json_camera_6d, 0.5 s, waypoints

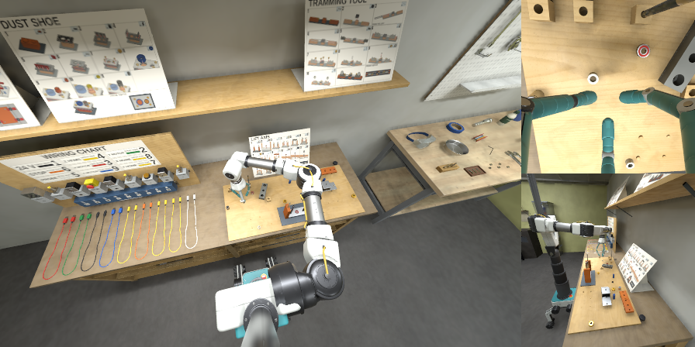R -106 147 1079, 10 57 82, 95 18 -24, 32, tips 0 -22 199, 19 11 199, -20 11 199. Base. Camera 1087, 0 -54 -84
{"arm": {"position": [-0.106, 0.147, 1.079], "rotation": [0.283, -0.805, 0.522, 0.953, 0.177, -0.245], "gripper": 0.032, "thumb": [0.000, -0.022, 0.199], "index": [0.019, 0.011, 0.199], "middle": [-0.020, 0.011, 0.199]}, "base": [0.000, 0.000, 0.000]}

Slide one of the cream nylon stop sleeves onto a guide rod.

{"arm": {"position": [-0.132, 0.152, 1.101], "rotation": [0.262, -0.814, 0.518, 0.960, 0.164, -0.228], "gripper": 0.031, "thumb": [0.000, -0.021, 0.199], "index": [0.019, 0.011, 0.199], "middle": [-0.018, 0.011, 0.199]}, "base": [0.000, 0.000, 0.000]}
